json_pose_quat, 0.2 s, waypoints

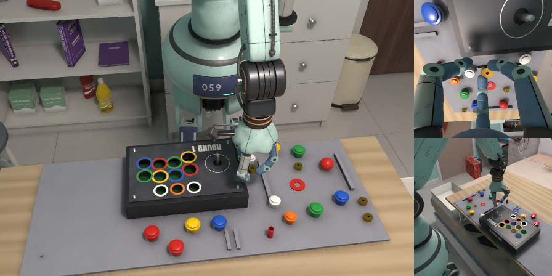R 448 49 879, 0 0 -100, -86 52 0, 25, tips 0 -27 146, 15 8 147, -16 8 147. Base. Camera 1059 -87 1583, -71 4 -70, 5 100 1
{"arm": {"position": [0.448, 0.049, 0.879], "rotation": [0.001, -0.491, 0.871, 0.000], "gripper": 0.025, "thumb": [0.000, -0.027, 0.146], "index": [0.015, 0.008, 0.147], "middle": [-0.016, 0.008, 0.147]}, "base": [0.000, 0.000, 0.000]}

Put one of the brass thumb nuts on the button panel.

{"arm": {"position": [0.471, 0.029, 0.887], "rotation": [0.001, -0.611, 0.791, 0.000], "gripper": 0.011, "thumb": [0.000, -0.027, 0.147], "index": [0.007, 0.006, 0.144], "middle": [-0.009, 0.007, 0.144]}}
